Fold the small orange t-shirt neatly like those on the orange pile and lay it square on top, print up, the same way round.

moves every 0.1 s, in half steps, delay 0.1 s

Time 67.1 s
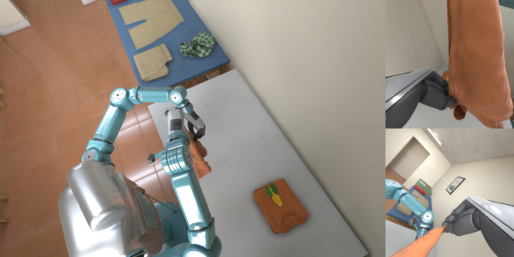C562 R465671345498587550497450587000t512544624i521547624m505552626e484684243 L472746362488591460411508546000t514461625i522450625m504453625e388716402

hold
hold
hold
hold
hold
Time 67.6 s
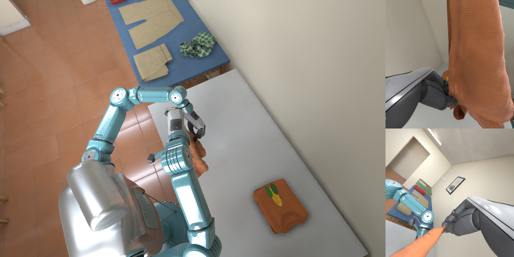C562 R465671345498587550497450587000t512544624i521547624m505552626e484684243 L472746362488591460411508546000t514461625i522450625m504453625e388716402

hold
hold
hold
hold
hold
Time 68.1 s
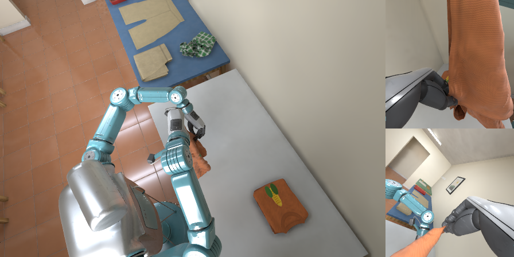C562 R465671345498587550497450587000t512544624i521547624m505552626e484684243 L472746362488591460411508546000t514461625i522450625m504453625e388716402

hold
hold
hold
hold
hold
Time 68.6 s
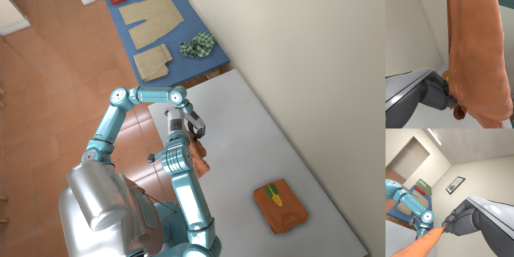C562 R465671345498587550497450587000t512544624i521547624m505552626e484684243 L472746362488591460411508546000t514461625i522450625m504453625e388716402

hold
hold
hold
hold
Lt505462480i496525487m501511494
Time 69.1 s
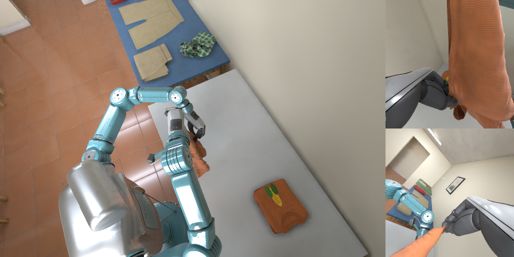C562 R465671345498587550497450587000t512544624i521547624m505552626e484684243 L472746362488591460411508546000t514461625i522450625m504453625e388716402

Lt503479490i498508496m500499498
Lt501505498i499488500m500487500
Lt501519500i500479501m499477501
Lt501522500i499479500m500478500
Lt500516501i500484499m500485500
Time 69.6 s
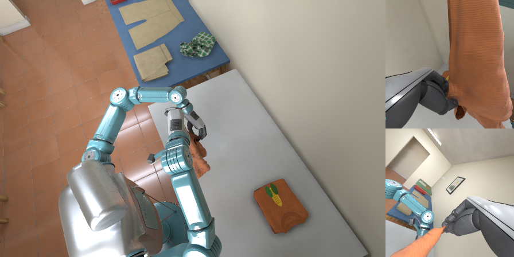C562 R465671345498587550497450587000t512544624i521547624m505552626e484684243 L472746362488591460411508546027t515475624i521432626m504433625e388716402

Lt500505500i500494499
Lm500498500
Li500501500
hold
hold
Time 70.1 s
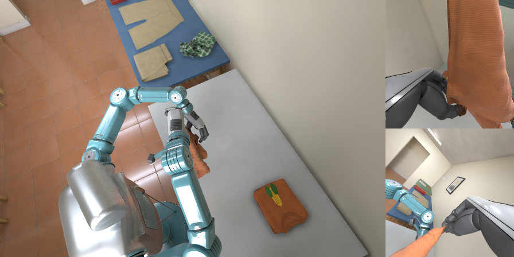C562 R465671345498587550497450587000t512544624i521547624m505552626e484684243 L472746362487591460411508546038t515480624i521427625m504427625e388716402

hold
hold
hold
hold
hold
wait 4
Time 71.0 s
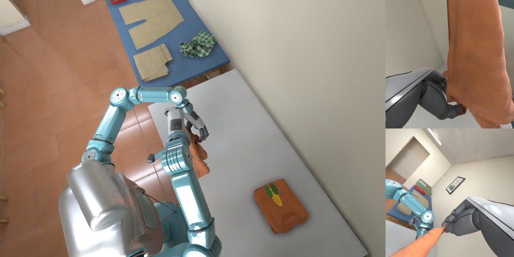C562 R465671345498587550497450587000t512544624i521547624m505552626e484684243 L472746362487591460411508546038t515480624i521427625m504427625e388716402

hold
hold
hold
hold
hold
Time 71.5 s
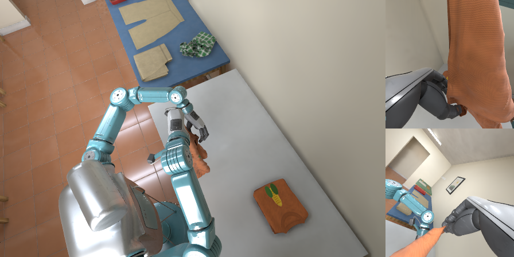C562 R465671345498587550497450587000t512544624i521547624m505552626e484684243 L472746362487591460411508546038t515480624i521427625m504427625e388716402

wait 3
L500498500
L499494498
L499490498
L501486497
L501486497
L501486497
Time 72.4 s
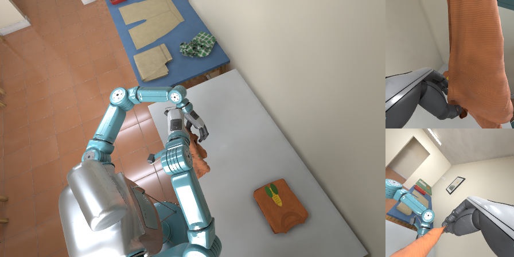C562 R465671345498587550497450587000t512544624i521547624m505552626e484684243 L472744362487591460411508546038t515480624i521427625m504427625e388715402

L500490500
L500492500
hold
hold
hold
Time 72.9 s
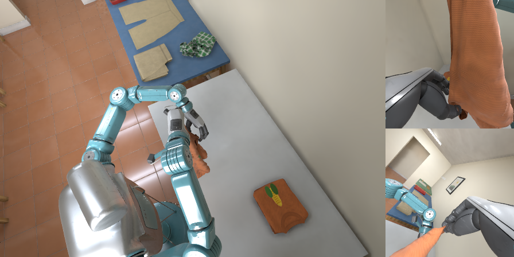C562 R465671345498587550497450587000t512544624i521547624m505552626e484684243 L472742361488591460411508546038t515480624i521427625m504427625e389714402

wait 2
L499498498t500499500i500501500m500501500
L498498496t500495499i500502500e496492500
L496498495t500498500
L497498497t500495499i500503500m500501500
L498498496t501487497i500508498m500504499
L498498496t500500501i500501500m500500501
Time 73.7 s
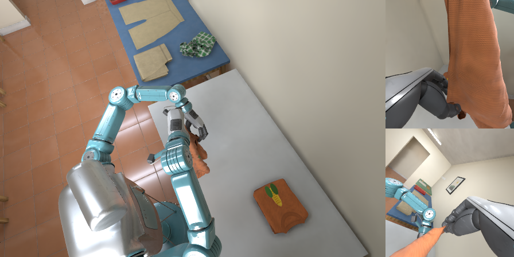C562 R465671344498587550497450587000t512544624i521547624m505552626e484684243 L472741361487591460411508546033t515477624i521429625m504428625e388713402

Lt500493499i500505499m500503500
Lt499507502i500496502m500500501
Li500497501m500501500
hold
hold
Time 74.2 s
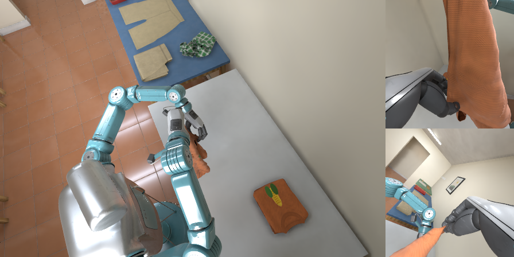C562 R465671345498587550497450587000t512544624i521547624m505552626e484684243 L472741360488591461411508546029t515474624i521431626m504430625e388713402

Lt500494500i500506500m500505500
Li500506500
Lt500494500i500506500m500505500
Lt500495500i500506500m500505500
Lt500495500i500506500m500505500
